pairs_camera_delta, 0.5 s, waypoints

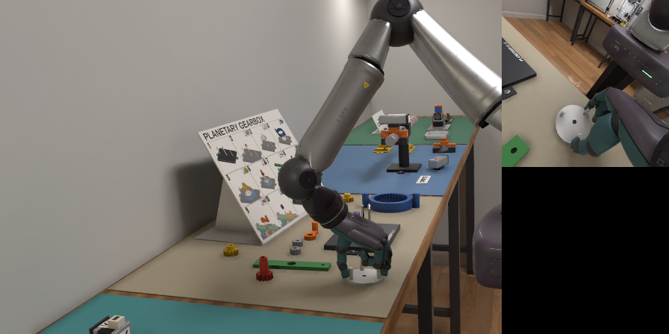R 217 196 1192, 9 91 40, 100 -6 -7, 38, tips 15 10 124, 15 82 125, 6 43 74, -10 40 66, -22 39 60. Camera 467, -8 -98 -20

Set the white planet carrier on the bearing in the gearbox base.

position x=+0 y=-9 z=-1 grip=-17 thumb thumb_x=+1 thumb_y=+12 thumb_z=-1 index index_x=+1 index_y=-11 index_z=-1 middle middle_x=+0 middle_y=+0 middle_z=-5 ring ring_x=+0 ring_y=+0 ring_z=-5 little little_x=+2 little_y=+1 little_z=-5
